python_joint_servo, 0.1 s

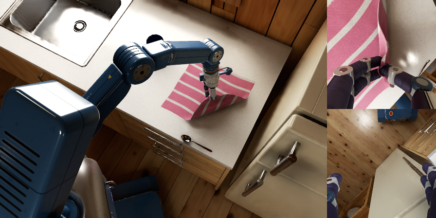R joints 161 0 87 0 -73 -90, 546 -225 331, 0 0 -100, 0 100 0, 126, tips 0 -75 146, 12 74 147, -12 74 147. L joints 123 24 67 5 -61 63, 620 343 82, -3 -31 -95, -9 -95 31, 0, tips 0 6 143, 12 -6 145, -12 -6 145. Torso joints 787. Camera 368 -143 1316, 4 37 -93, 96 -26 -6
right.servo_j([2.806, 0.000, 1.510, 0.000, -1.279, -1.571])
right.gripper.move(0.126)
right.move_thumb(0.000, -0.075, 0.146)
right.move_index(0.012, 0.074, 0.147)
right.move_middle(-0.012, 0.074, 0.147)
left.servo_j([2.149, 0.413, 1.166, 0.083, -1.063, 1.093])
left.gripper.move(0.000)
left.move_thumb(0.000, 0.006, 0.143)
left.move_index(0.012, -0.006, 0.145)
left.move_middle(-0.012, -0.006, 0.145)
torso.move(0.787)

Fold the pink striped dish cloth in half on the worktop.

right.servo_j([2.806, -0.002, 1.510, 0.002, -1.279, -1.570])
left.servo_j([2.155, 0.430, 1.177, 0.081, -1.041, 1.120])
left.move_thumb(0.000, -0.002, 0.139)
left.move_index(0.012, 0.003, 0.141)
left.move_middle(-0.012, 0.001, 0.142)
